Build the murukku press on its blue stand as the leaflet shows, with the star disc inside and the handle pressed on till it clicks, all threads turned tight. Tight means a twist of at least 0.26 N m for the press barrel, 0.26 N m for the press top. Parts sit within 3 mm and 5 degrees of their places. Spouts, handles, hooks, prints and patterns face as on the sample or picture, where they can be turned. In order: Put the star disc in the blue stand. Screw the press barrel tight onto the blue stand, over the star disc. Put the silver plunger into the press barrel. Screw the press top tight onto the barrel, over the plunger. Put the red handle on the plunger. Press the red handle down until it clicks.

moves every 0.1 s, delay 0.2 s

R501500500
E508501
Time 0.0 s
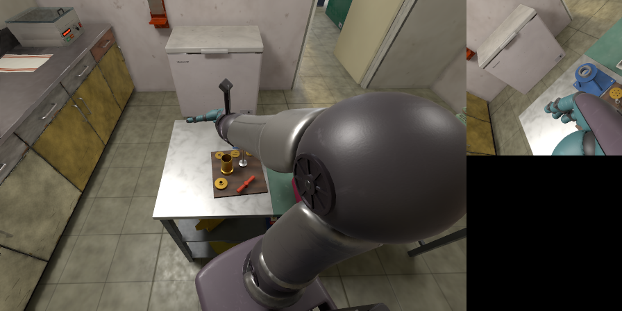C551 R476612380417538541555538575096t515488623i521606624m504606625r487607622l472604602e525531270 E476551

E528502
R501499499 E557504
E589507
E618509
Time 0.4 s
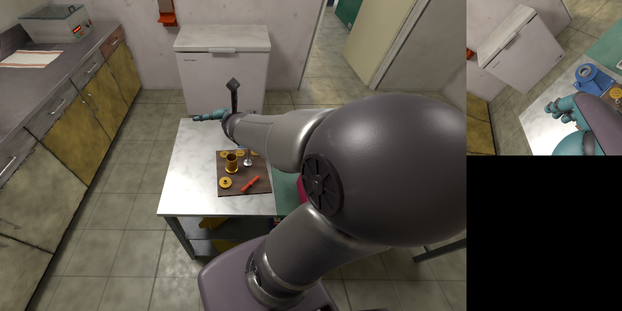C552 R491612382422539549562538569096t515488623i521606624m504606625r487607622l472604602e529530268 E482551

E641511
E655512
E658512
E652512
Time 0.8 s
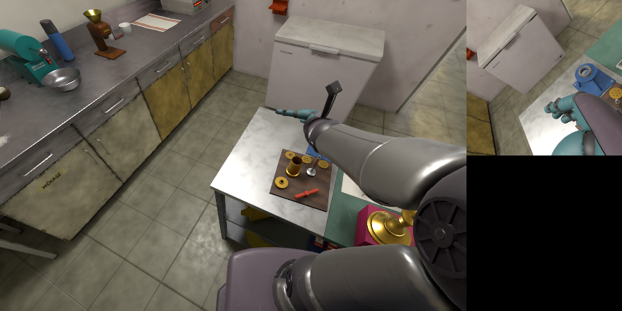C554 R560611371452539579586538534096t515488623i521606624m504606625r487607622l472604602e543530252 E509553

E637510
E613509
E581506
E547504
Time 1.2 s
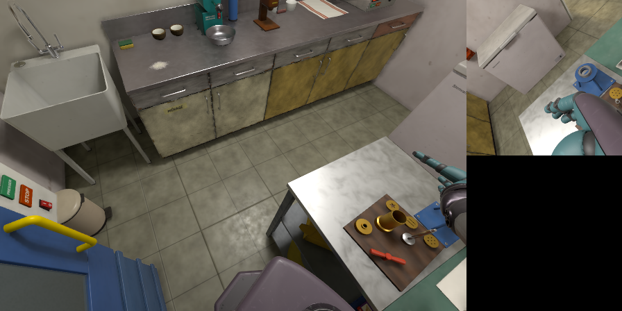C556 R632610308509539592589538476096t515488623i521606624m504606625r487607622l472604602e547529223 E545556

hold
hold
hold
hold
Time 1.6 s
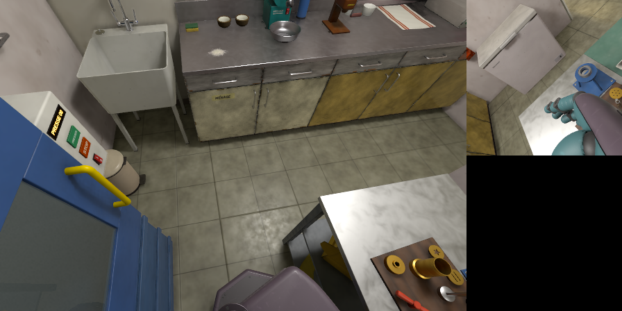C557 R646610278528539588582538457096t515488623i521606624m504606625r487607622l472604602e544528214 E558557

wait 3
B500503497
B499508493
B498515488
B497520483
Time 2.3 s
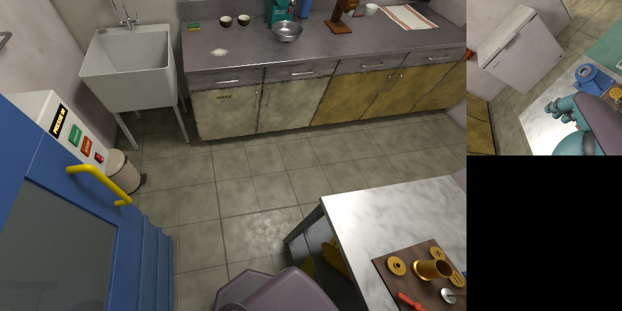C557 R646610278529538588582538457096t515488623i521606624m504606625r487607622l472604602e543529214 E558557

B497526478
B496531473
B496536468
B496540464
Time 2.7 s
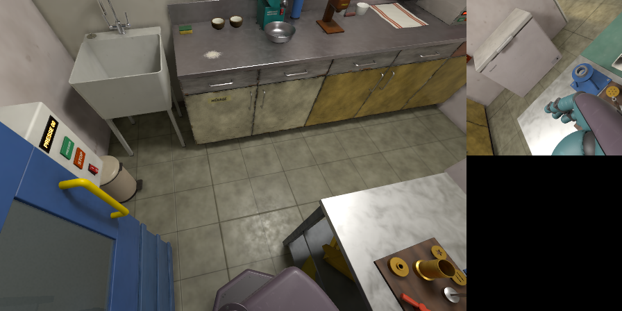C557 R646610278528538588582538457096t515488623i521606624m504606625r487607622l472604602e543529215 E558557

B495545461
B495550457
B495554453
B495557450
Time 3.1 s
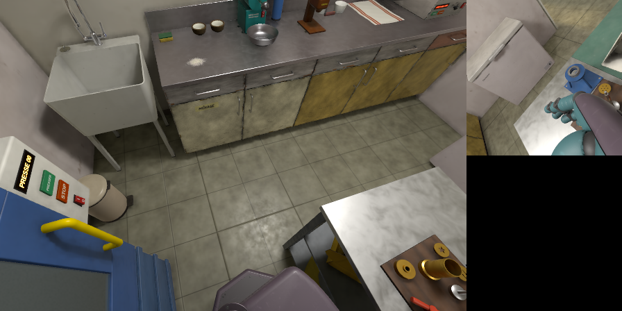C557 R646610278528539588582538457096t515488623i521606624m504606625r487607622l472604602e542529216 E558557

B494561447
B494564444
B494567441
R500500500 B494569439
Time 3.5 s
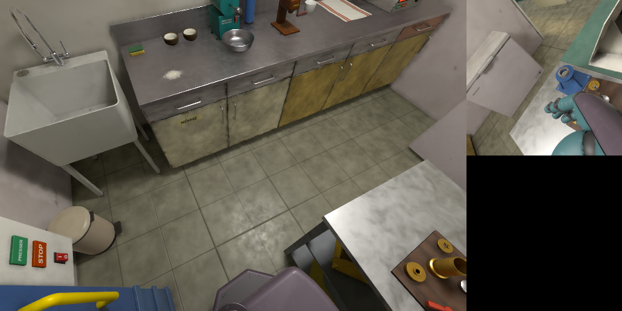C557 R646610278528538588582538457096t515488623i521606624m504606625r487607622l472604602e542529216 E558557

B494571438
B494573437
B494574436
B494575435
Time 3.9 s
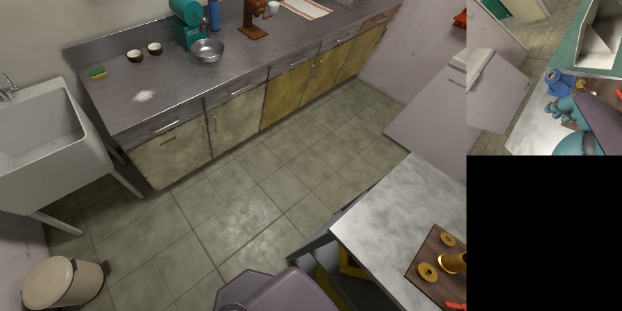C557 R646610278528538588582538457096t515488623i521606624m504606625r487607622l472604602e542528217 E558557

B494575434
B494574435
B494573436
B494573437
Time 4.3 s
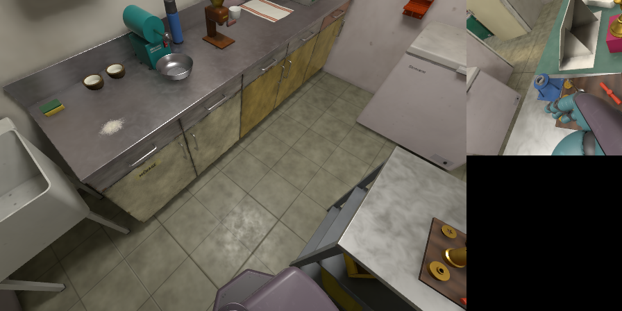C557 R646610278529538588582538457096t515488623i521606624m504606625r487607622l472604602e544528214 E558557

B494572437
B494569439
B494567441
B495564444
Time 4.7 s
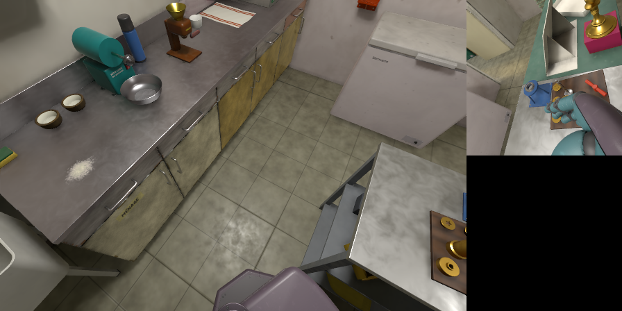C557 R646610278529539588582538457096t515488623i521606624m504606625r487607622l472604602e542528216 E558557

B495561447
B495557450
B494554453
B495550456
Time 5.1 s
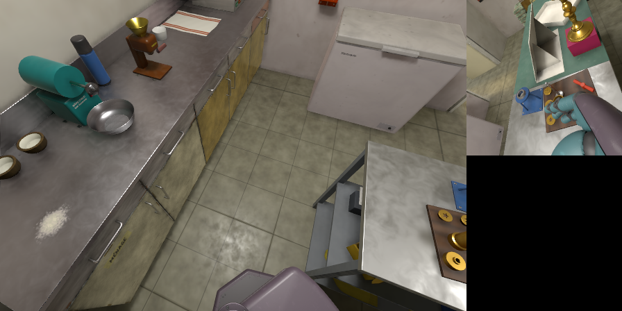C558 R646610278529539588582538457096t515488623i521606624m504606625r487607622l472604602e543528215 E558557

B495545460
B496540465
B496536469
B496531473
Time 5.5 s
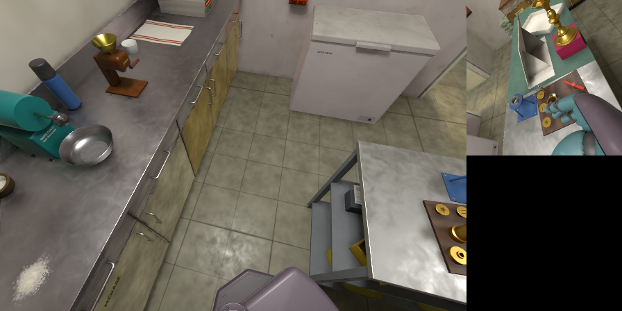C558 R646610278529539588582538457096t515488623i521606624m504606625r487607622l472604602e545528213 E558557

B496525478
B497519483
B498514488
B499509492
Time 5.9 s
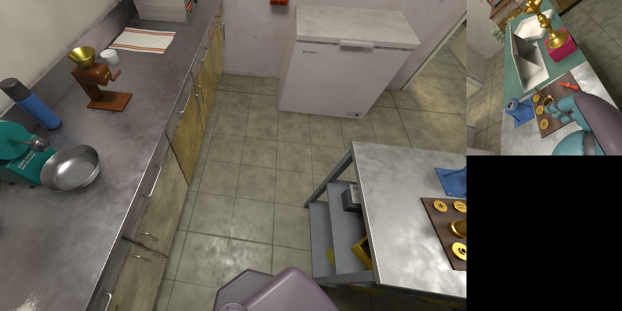C558 R646610278529539588582538457096t515488623i521606624m504606625r487607622l472604602e545528213 E558557

hold
B501503498
B501505497
B502510495
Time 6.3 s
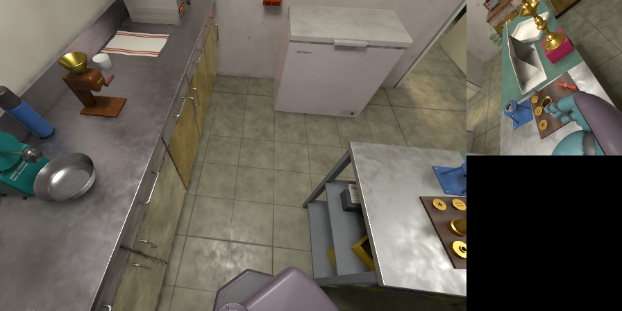C558 R646610278529539588582538457096t515488623i521606624m504606625r487607622l472604602e544528213 E558557

B503515493
B504519490
B504523488
B505527486
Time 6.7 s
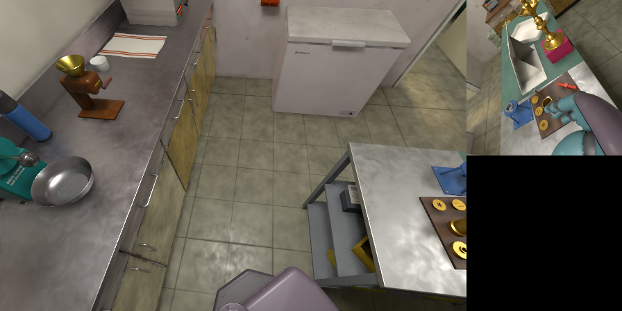C557 R646610278528538588582538457096t515488623i521606624m504606625r487607622l472604602e544529214 E558557

B506530484
B507533482
B507537480
B508541478
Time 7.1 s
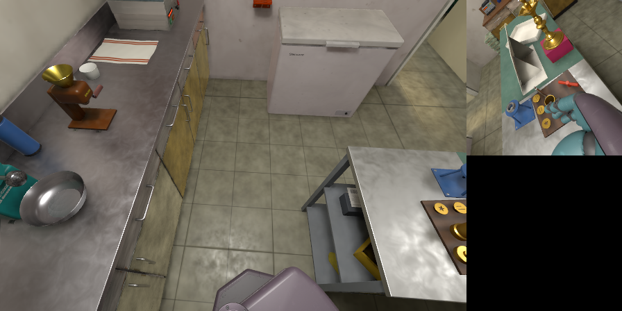C557 R646610278529539588582538457096t515488623i521606624m504606625r487607622l472604602e544528215 E558557

B509545476
B510548475
B511551473
B512553472
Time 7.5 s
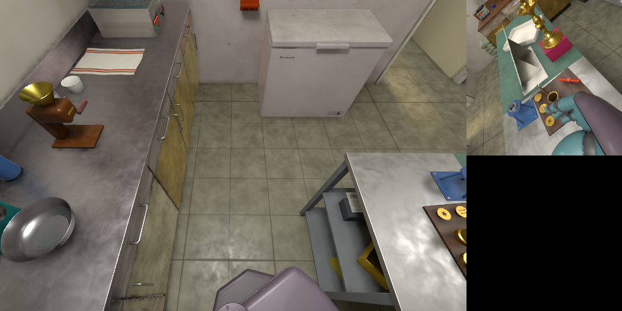C557 R646610278528538588582538457096t515488623i521606624m504606625r487607622l472604602e544529214 E558557

B512556470
B512559469
B513561467
B514564466
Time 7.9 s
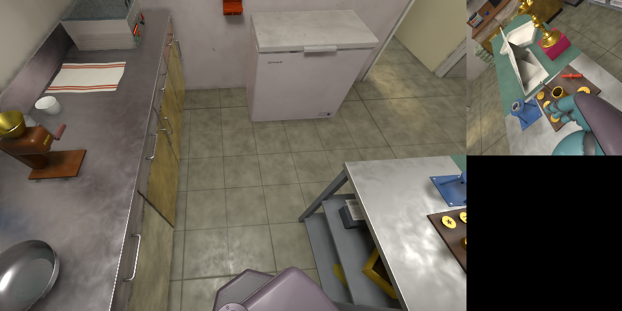C557 R646610278528539588582538457096t515488623i521606624m504606625r487607622l472604602e543528217 E558557

B515566465
B515568464
B515569463
B515570462
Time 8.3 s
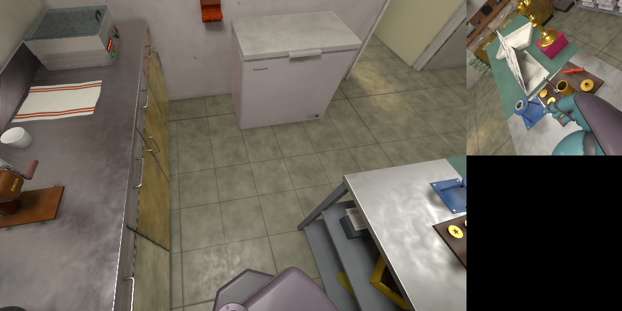C557 R646610278529539588582538457096t515488623i521606624m504606625r487607622l472604602e543528217 E558557

B516572461
B516573461
B516574461
B517574460
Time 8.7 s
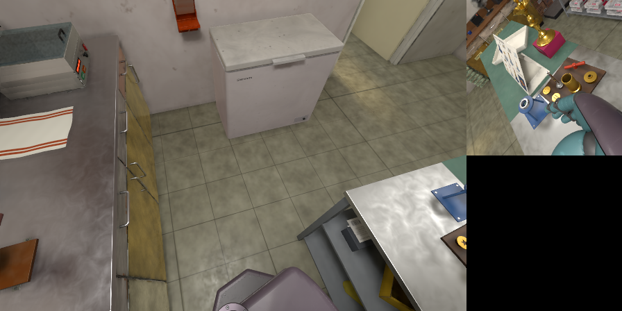C557 R646610278529538588582538457096t515488623i521606624m504606625r487607622l472604602e543528217 E558557

B517575460
B517575460
B516575460
B517575460
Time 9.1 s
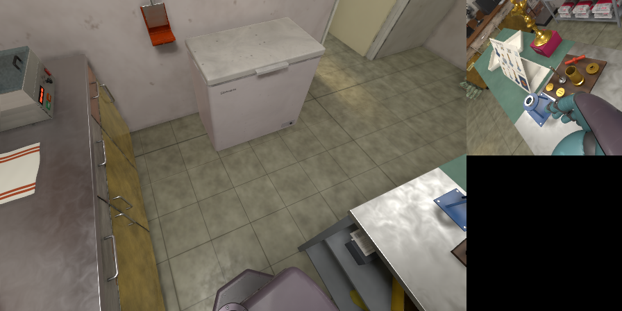C557 R646610278529539588582538457096t515488623i521606624m504606625r487607622l472604602e544528214 E558557

B516575460
B516574461
B516572461
B516571462
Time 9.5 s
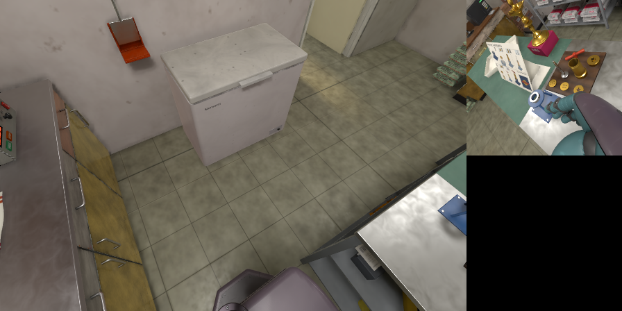C557 R646610278529539588582538457096t515488623i521606624m504606625r487607622l472604602e543528217 E558557

B516570462
B515569463
B514567465
B514564466
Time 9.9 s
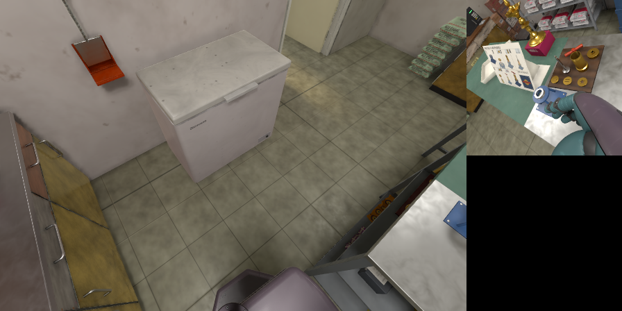C557 R646610278529539588582538457096t515488623i521606624m504606625r487607622l472604602e543528217 E558557

B514562467
B513560468
B512558469
B511555470
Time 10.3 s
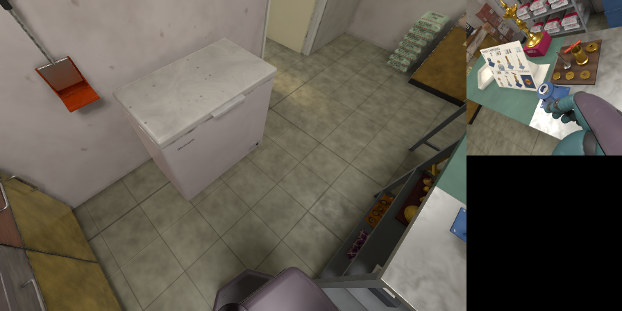C557 R646610278529539588582538457096t515488623i521606624m504606625r487607622l472604602e544528213 E558557

B511552472
B510549474
B510546476
B509543477
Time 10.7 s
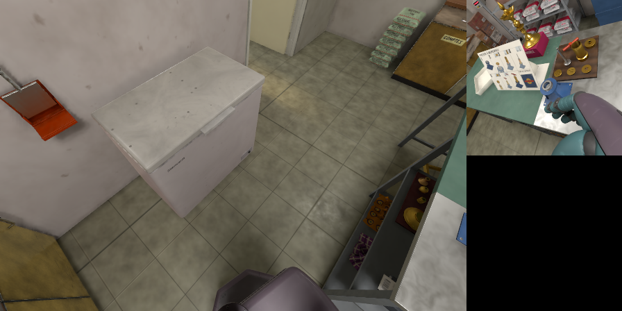C558 R646610278529539588582538457096t515488623i521606624m504606625r487607622l472604602e544528213 E558557

B508539479
B507536481
B506532483
B506528485
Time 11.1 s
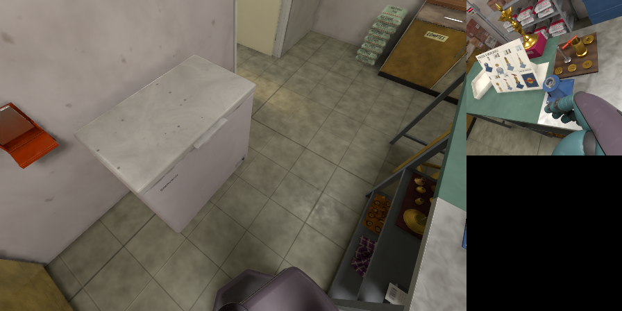C558 R646610278529539588582538457096t515488623i521606624m504606625r487607622l472604602e544528213 E558557

B505524487
B504520489
B503516491
B502513494
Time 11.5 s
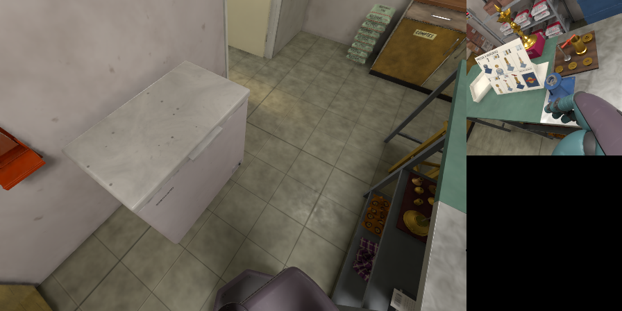C558 R646610278529539588582538457096t515488623i521606624m504606625r487607622l472604602e544528214 E558557

B501509496
hold
hold
hold
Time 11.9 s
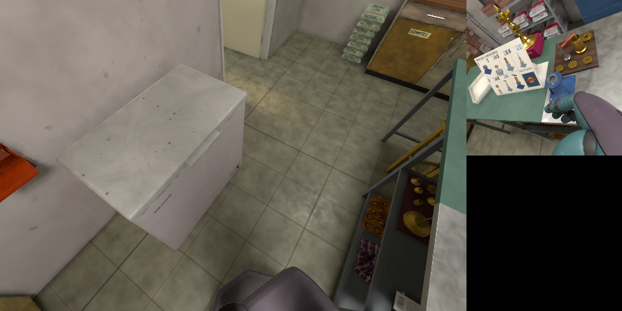C558 R646610278529539588582538457096t515488623i521606624m504606625r487607622l472604602e544528213 E558557

hold
hold
hold
B503504495
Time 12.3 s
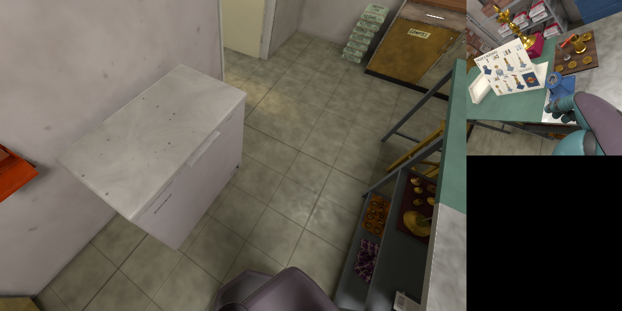C557 R646610278529539588582538457096t515488623i521606624m504606625r487607622l472604602e544528214 E558557

B509510487
B516517477
B522523468
B527528460
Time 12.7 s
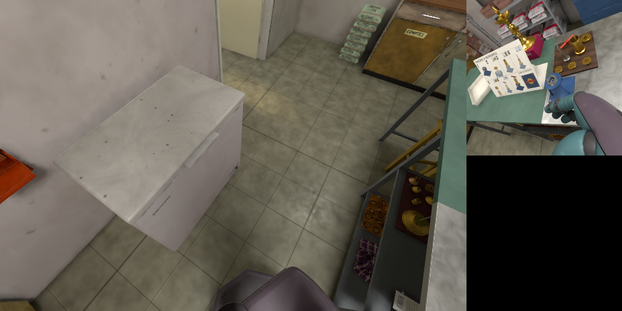C557 R646610278529538588582538457096t515488623i521606624m504606625r487607622l472604602e544529215 E558557

B532533453
B536537446
B541541440
B545544435
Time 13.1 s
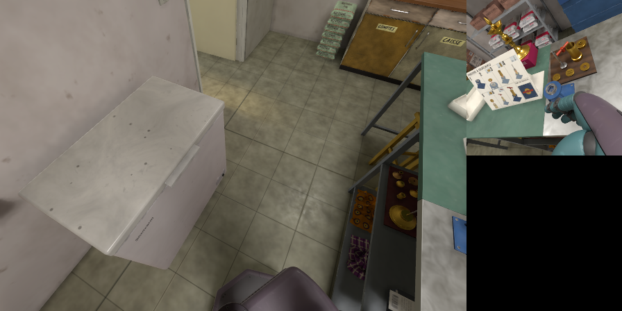C557 R646610278529538588582538457096t515488623i521606624m504606625r487607622l472604602e545528217 E558557

B548547431
B549549428
B550550427
B551550427
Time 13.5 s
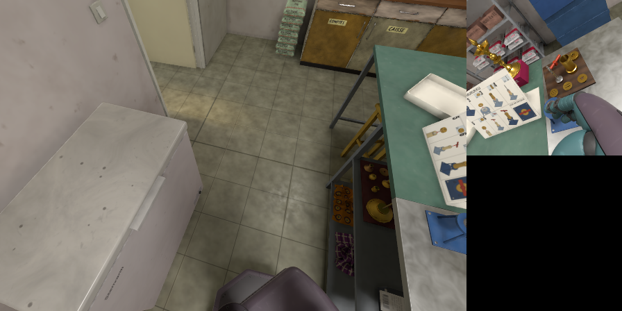C557 R646610278529539588582538457096t515488623i521606624m504606625r487607622l472604602e545528214 E558557

B551549427
B549548429
B547546432
B544543436
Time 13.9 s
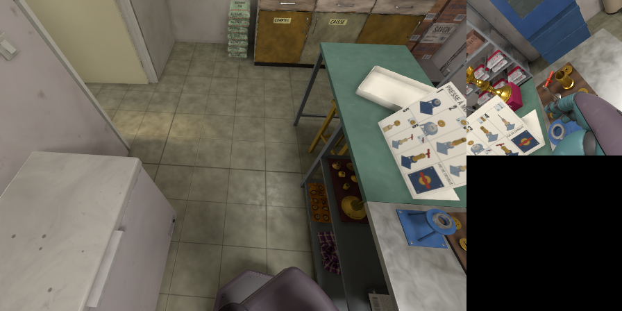C558 R646610278529539588582538457096t515488623i521606624m504606625r487607622l472604602e545528213 E558557

B540540441
B535536447
B531532454
B526527462
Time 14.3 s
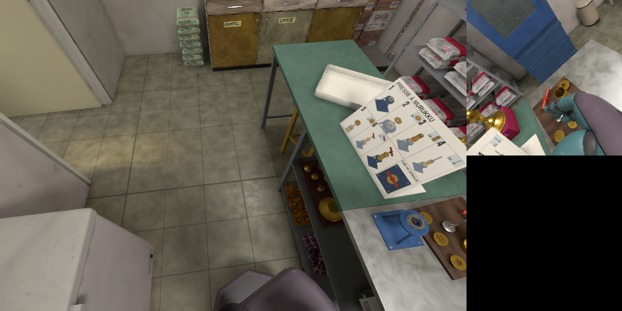C558 R646610278528539588582538457096t515488623i521606624m504606625r487607622l472604602e545528215 E558557

B520521470
B513515479
B507509488
hold
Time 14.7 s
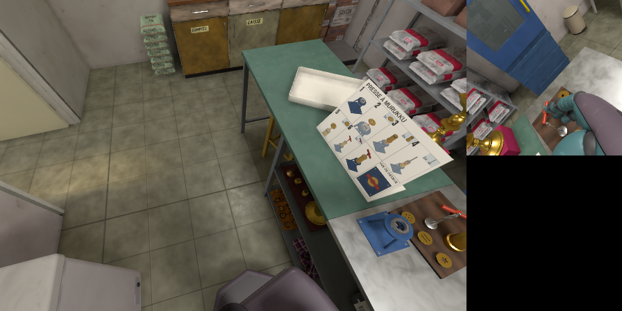C558 R646610277528539588582538457096t515488623i521606624m504606625r487607622l472604602e544528213 E558557

hold
hold
hold
hold
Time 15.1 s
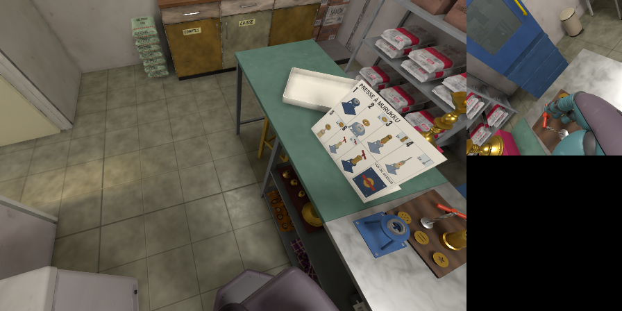C557 R646610278529539588582538457096t515488623i521606624m504606625r487607622l472604602e544528213 E558557

E495499
E477498
E447496
E413493
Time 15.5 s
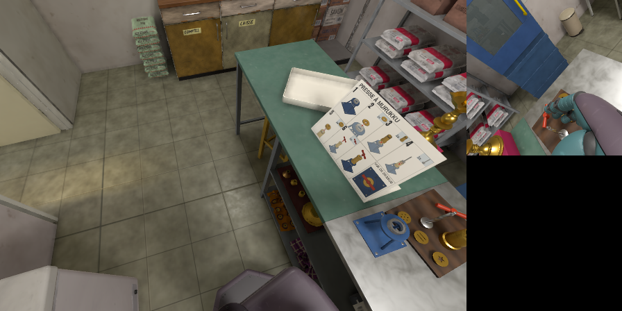C557 R645610279528539588582538458096t515488623i521606624m504606625r487607622l472604602e544528214 E557557

E383491
E362489
E354489
E359489
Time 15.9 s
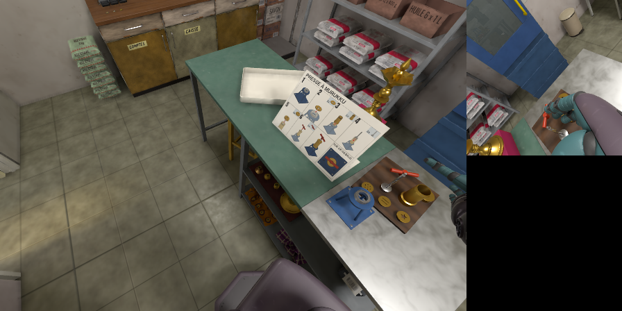C556 R625611319501539592591538484096t515488623i521606624m504606625r487607622l472604602e548529227 E540556

E376490
E405492
E441495
hold
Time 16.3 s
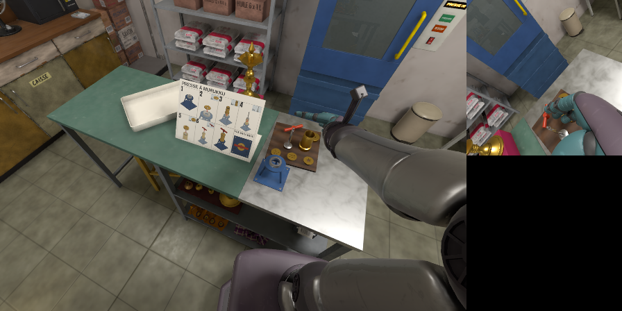C553 R553612373448539576584538538096t515488623i521606624m504606625r487607622l472604602e542530254 E506553

hold
hold
hold
hold
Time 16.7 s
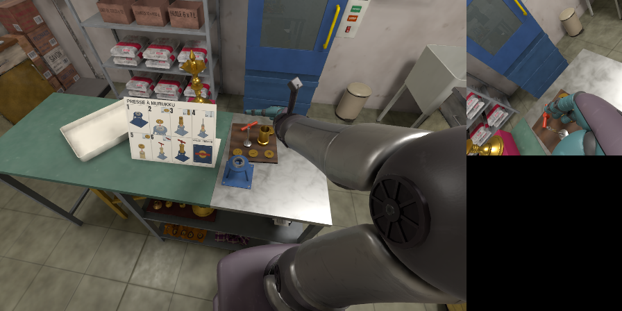C552 R523612381434539564575538555096t515488623i521606624m504606625r487607622l472604602e536530261 E494552

hold
R508503497503496497500
R515506494507491492500
R524513492512485484500
R528518492517480477500
R529525493520480468500
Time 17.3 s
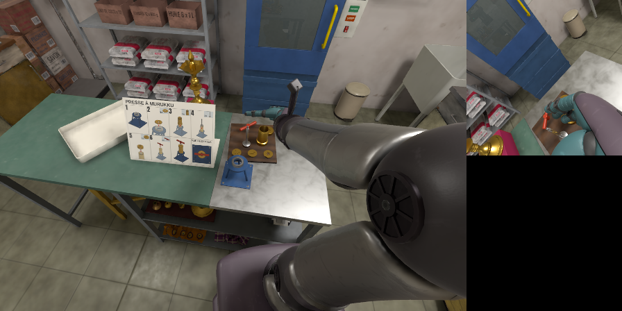C552 R525613380432539562573532560096t515488623i521606624m504606625r487607622l472604602e536530263 E494552

R528528496521483462500
R524531499519489455500
R520533503514494450500
R514536507506499447500
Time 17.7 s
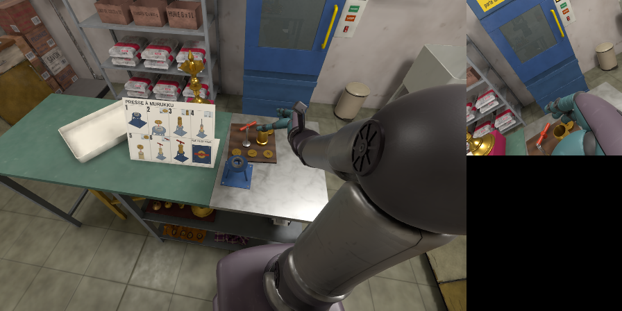C552 R533620378433548557564499577096t515488623i521606624m504606625r487607622l472604602e537531272 E494552

R511539511498503447500
R507542515490506452500
R505544518485508460500
R503540518484508472500
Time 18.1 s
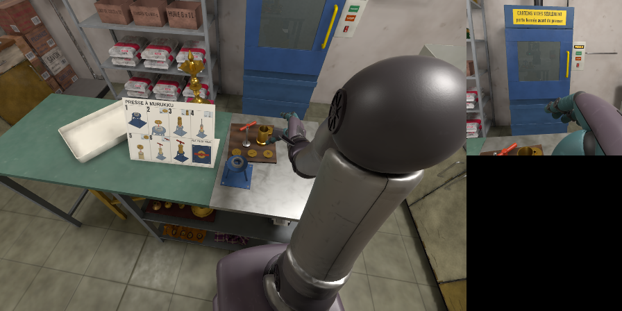C552 R539632380464571561548459577096t515488623i521606624m504606625r487607622l472604602e536533285 E494552

R501534515487507483500e469515530
R500522510491505491500e478511520
Re487506511
hold
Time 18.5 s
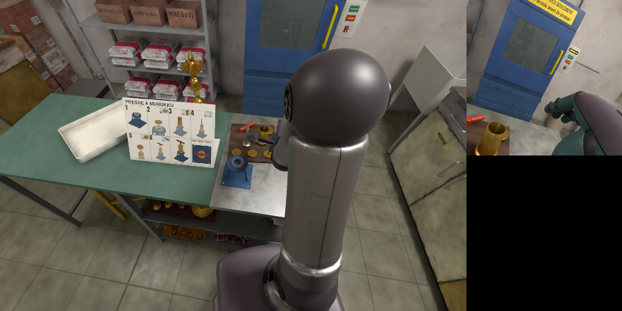C552 R542647386500588548539456581096t515488623i521606624m504606625r487607622l472604602e525538298 E494552

hold
hold
hold
hold
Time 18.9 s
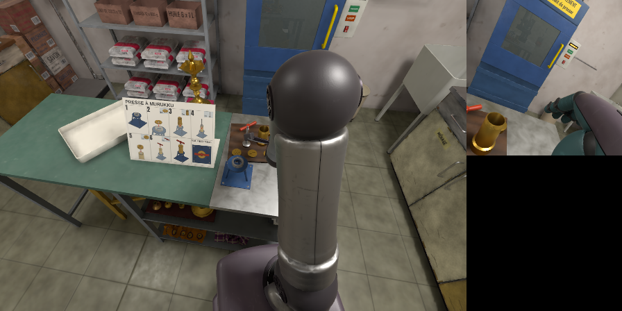C552 R542649387503589545539457582096t515488623i521606624m504606625r487607622l472604602e524538299 E494552

hold
R502499498
R503498498
hold
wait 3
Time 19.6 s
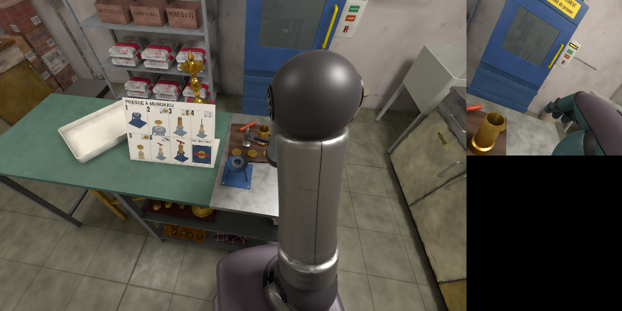C552 R543649387503589546539457582096t515488623i521606624m504606625r487607622l472604602e524538298 E494552

hold
Ri501500500r500494501l500499501
Ri502500500m501500500r500467498l502482507
Rm502500500r502438474l505451500
Ri502500500r502443453l507437474
Rr503467451l505455455
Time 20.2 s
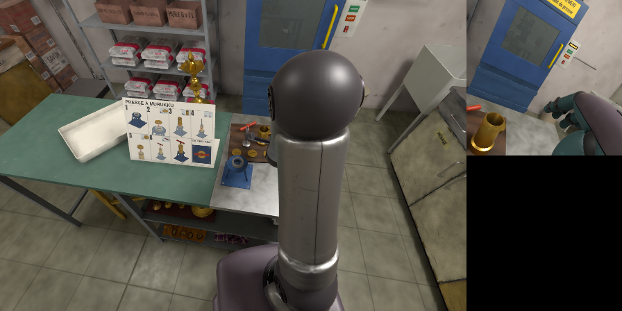C552 R543649387503589546539457582096t515488623i522605624m504606625r487586622l473595607e524538298 E494552

Rr502492471l503482458
hold
Rl501500496
R501502503t500510501i500486501m500489500r500501496l501501497
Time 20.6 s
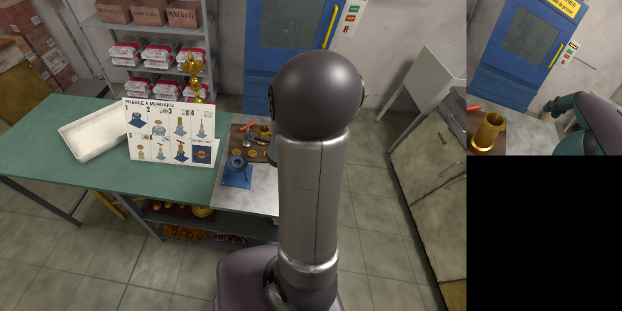C552 R543649387503589546539457582096t515488623i524605624m506606625r490539571l478538564e524538298 E494552

R502508511499500500500t500512501i500485501m500488500
R503519521498500500500t500513501i500487500m500488500
R503533529496500500500t500512500i500496500m500488500
R503547532494500501500t500506500i500495500m500495500r500500499
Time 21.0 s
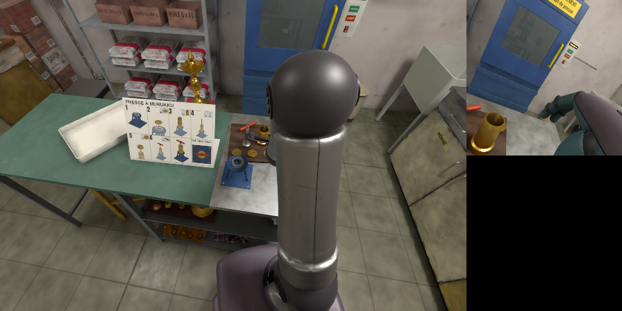C552 R543650389503589545539457582081t515498624i524592626m506596625r490540567l479539560e524539300 E494552

R503559530492500501500t500505500m500495500
R503565526491500501500t500504500i500498500
R503566521492500500500t501517499i499494500m500492499r500500498l500500498
R502560515493500500500t500505500i500497500m500498500r500500499l500499500
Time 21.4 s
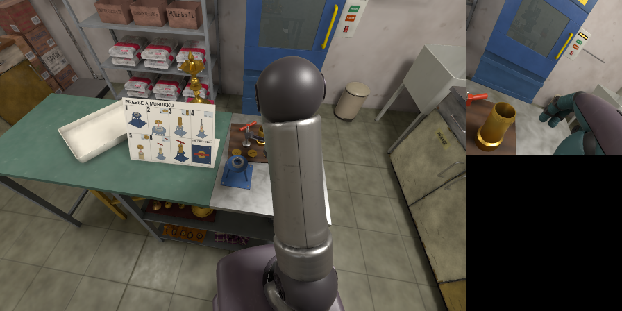C552 R544668400502593537539465585065t515507624i524586625m506588625r490540566l479539559e522552319 E494552

R502549510t500498500i500499500r499500500
R501535506497500501500r500500501l500500501
R501520503i500502500
hold
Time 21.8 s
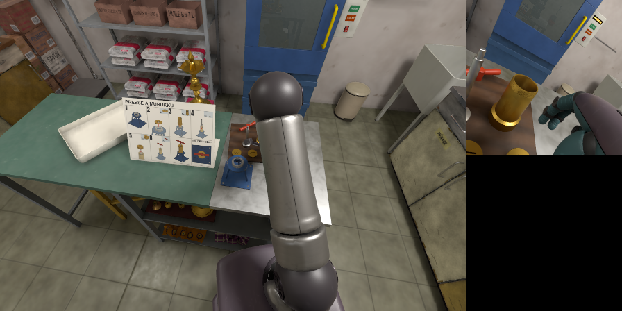C552 R544685403502595532539470587058t515512624i524584625m506585625r490540566l479539559e521562329 E494552

hold
hold
hold
R501504501492501500500t500505500i500495500m500495500
R500509503483501501500
